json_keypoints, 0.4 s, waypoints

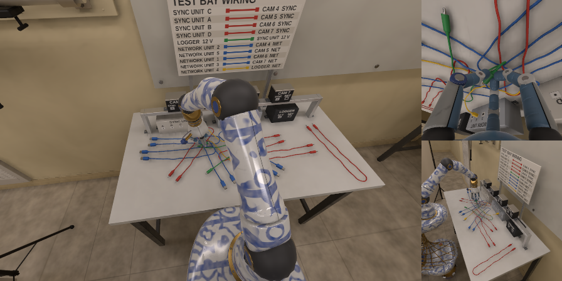R 550 101 869, 1 -20 -98, 97 24 -4, 6, tips 0 -12 145, 9 8 142, -4 9 143. Base. Head -8 50. Camera 16 140 1524, 64 -9 -77, -14 -99 0
{"arm": {"points": [549.3, 125.4, 986.9, 537.3, 98.0, 869.9, 562.9, 104.3, 868.8], "thumb": [0.0, -12.0, 145.3], "index": [8.8, 8.1, 141.8], "middle": [-3.9, 8.8, 143.4]}, "base": [0.0, 0.0, 0.000], "head": [-0.140, 0.872]}

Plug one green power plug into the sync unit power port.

{"arm": {"points": [550.0, 126.1, 986.7, 557.6, 96.9, 870.1, 572.0, 110.7, 869.3], "thumb": [0.0, 7.1, 134.2], "index": [-4.4, -2.3, 132.5], "middle": [12.4, -7.8, 128.4]}}
